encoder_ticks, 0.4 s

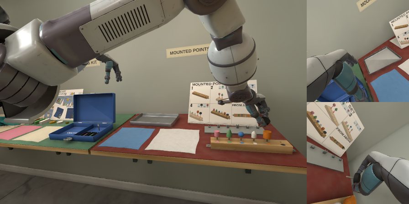R joints -12 120 -15 85 22 -27 104, 658 -885 119, 9 -45 -89, 85 -43 30, 19, tips 22 30 153, 23 84 155, 9 55 79. L joints 103 17 -59 108 49 -112 70, 689 -80 352, 0 0 -100, -100 0 0, 119, tips 22 14 152, 30 -130 154, 6 -130 154. Torso joints 475. Base. Camera -203 -653 412, 92 33 -21, 32 -94 -9
1910,3409,1877,3017,2301,1740,3234,19,22,30,153,23,84,155,9,55,79,3224,2244,1380,3278,2602,773,2842,119,22,14,152,30,-130,154,6,-130,154,475,0,0,2048

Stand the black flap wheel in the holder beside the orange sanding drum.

1925,3436,1780,3033,2112,1765,3140,4,23,44,150,25,70,152,9,55,79,3224,2243,1379,3277,2602,772,2842,119,22,14,152,30,-130,154,6,-130,154,475,0,0,2048
